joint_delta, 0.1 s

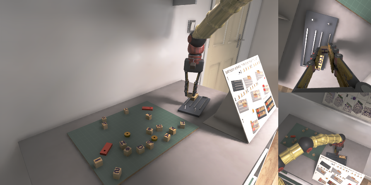R joints 38 49 19 58 0 54 30, 625 -468 81, 0 0 -100, 93 36 0, 23. Torso joints 244. Base. Camera 307 345 445, 59 -70 -40, -77 -64 -1

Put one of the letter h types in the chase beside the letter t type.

R510525489474495511623496 B500500500
